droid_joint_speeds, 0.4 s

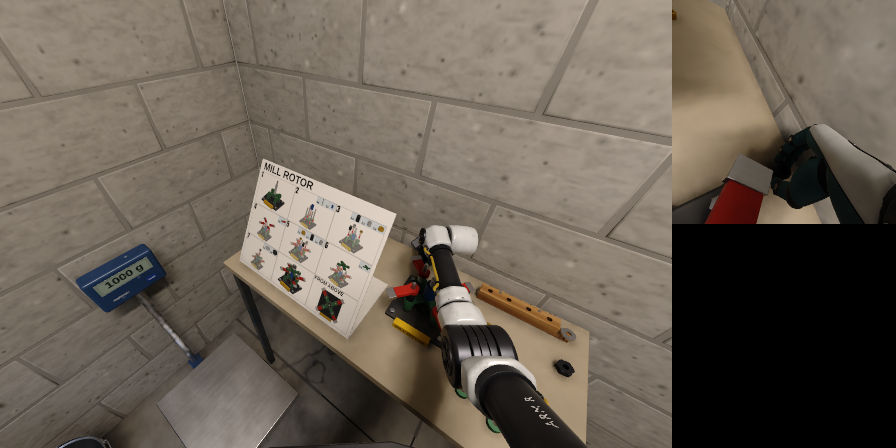R joints 42 10 48 11 -54 -7, 653 -327 30, 0 0 -100, 100 -1 0, 17, tips 15 31 124, 24 63 125, 6 63 125, -10 40 60, -21 40 54. Torso joints 434. Base. Camera 79 -7 696, 76 -3 -65, -4 -100 0

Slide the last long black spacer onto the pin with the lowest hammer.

[-0.23, 0.04, 0.79, -0.10, -0.55, 0.32, 0.98, 0.000, 0.000, 0.000, 0.000, 0.000, 0.000, 0.000, 0.000, 0.000, 0.000, 0.002, -0.003, -0.002, 0.000, -0.003, 0.000, 0.000, 0.000, 0.000]
